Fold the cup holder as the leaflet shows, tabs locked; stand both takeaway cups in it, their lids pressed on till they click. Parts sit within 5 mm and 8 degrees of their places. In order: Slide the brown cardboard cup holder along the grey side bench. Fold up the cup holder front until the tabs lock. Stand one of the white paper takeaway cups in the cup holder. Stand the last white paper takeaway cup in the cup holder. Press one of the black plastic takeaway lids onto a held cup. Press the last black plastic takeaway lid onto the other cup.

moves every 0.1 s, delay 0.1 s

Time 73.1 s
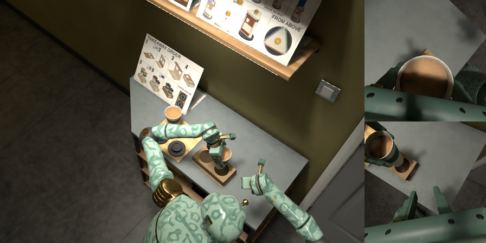C556 R573851408499589545600500501036e620820330 L550870446539592492480500402089e462845461

L504521493
L500524498
L499523499
L499519499
L499515499
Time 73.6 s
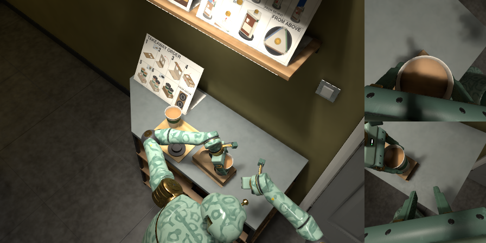C556 R573852408499589545600500501036e620820330 L552882444539592492480500402089e461849460

L499512500
L499510500
L499505499
hold
hold
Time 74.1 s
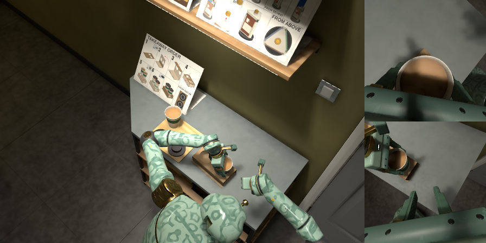C556 R573851408499589545600500501036e620820330 L552885444539592492480500402089e460849460

hold
L500499500500500500500
hold
hold
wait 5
L499498500500500500517
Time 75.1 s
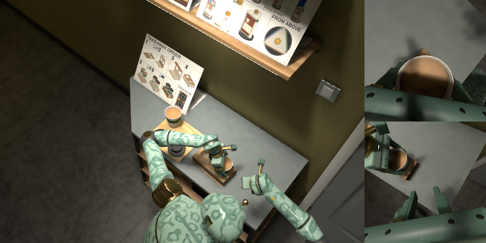C556 R573851408499589545600500501036e620820330 L552885444539592492480500402089e460849460

L500499499
hold
hold
hold
L498496500
L495490500
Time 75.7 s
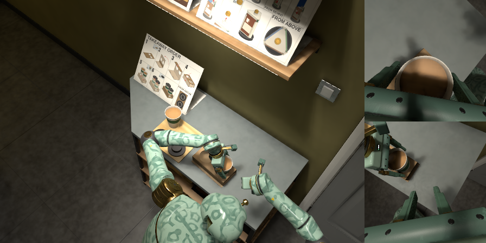C556 R573852408499589545600500501036e620820330 L552885444539592492480500402106e460849460

L492478502
L489465505500498500500
L484466511500493500500
L479478520500487500500
L476490527500483500500
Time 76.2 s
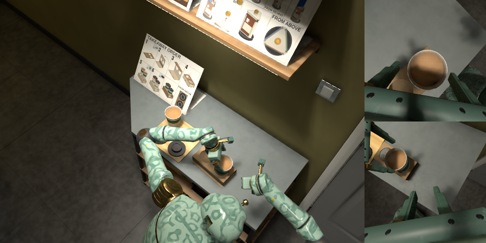C556 R573851408499589545600500501036e620820330 L545871449540591497490501400106e453841459

L476496529500481500500
L477498529500481500500
L477499529500481500500
L477499529500481500500
L477499529500481500500
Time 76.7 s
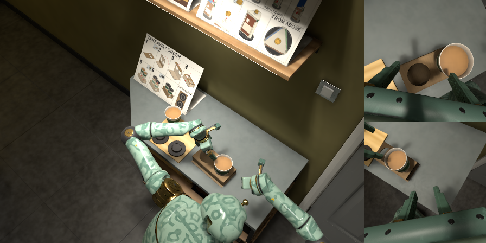C556 R573851408499589545600500501036e620820330 L532870465539591510525500403106e439827451

L477499528501481500500
L476499528501481500500
L476498529501481500500e489490489
L476499528500481500500
L477499528500481500500
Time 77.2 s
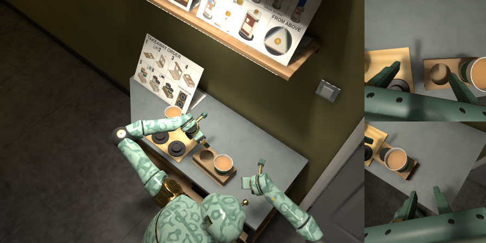C556 R573852408499589545600500501036e620820330 L520870480534591523557500418106e433819445

L476498528501481500500
L475499528501481501500
L476499528501481500500
L476499528501481500500
L476499528501481500500
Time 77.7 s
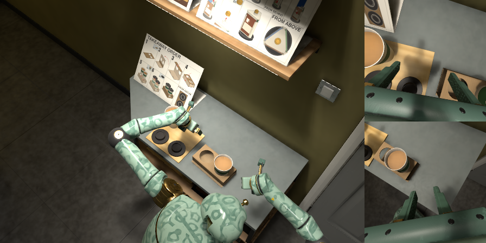C556 R573851408499589545600500501036e620820330 L508869494525591533580500439106e431816442

L476499528500481500500
L475499528500480500500
L475498527500480501500
L476498527501481501500e503506505
L477499526501482500500
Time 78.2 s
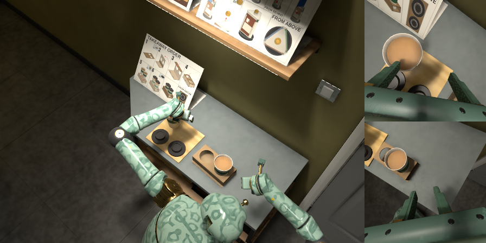C556 R573851408499589545600500501036e620820330 L494869510510591540597500475106e432817443

L477499525501482500500
L480499521500485501500
L486499516501489500500
L491499509501493500500
hold
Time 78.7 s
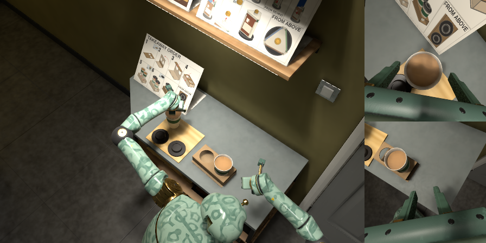C556 R573852408499589545600500501036e620820330 L485869520501591542600500499106e434819446

hold
hold
L500501500500500500504
L501507503
L501515506
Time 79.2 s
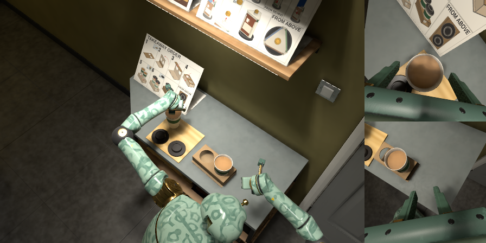C556 R573851408499589545600500501036e620820330 L485870521500591542600500499110e434819446

L501523507
L500528507
L500525504
L500518501
L499508500
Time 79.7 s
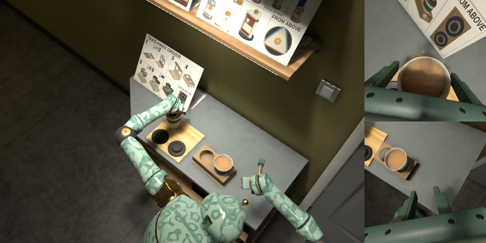C556 R573852408499589545600500501036e620820330 L486882524500591542600500499110e436823448

L499502500
hold
hold
L500499499500501500474
hold
hold
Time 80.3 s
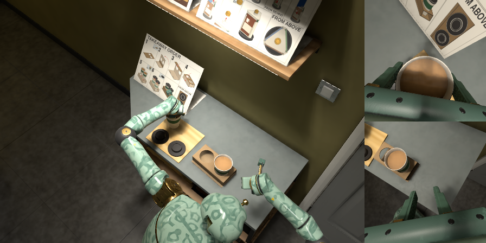C556 R573851408499589545600500501036e620820330 L485883524501591542600500498089e436823448

hold
L500494500
L500486500
L500473499501500500500
L501459497501502500500
L504461494500506500500
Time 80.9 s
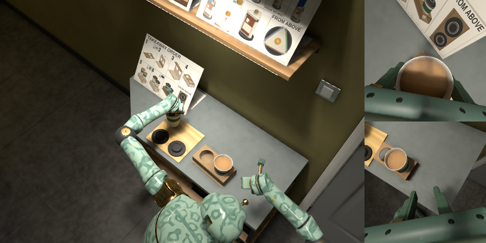C556 R573851408499589545600500501036e620820330 L486876524501590543600500498089e436821448

L508476490500513500500
L512491487500517500500e494496494
L512496485500519500500e493497493
R500499499 L512497484500519500500
L512498484500518499500
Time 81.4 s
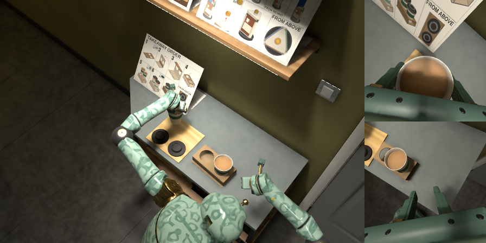C556 R573852408499589545600500501036e620820330 L491868518511590541596501472089e433818444

L512499484500518499500
L511498484499519500500
L511498484500519500500
L511498484500519500500
L511498484500518500500
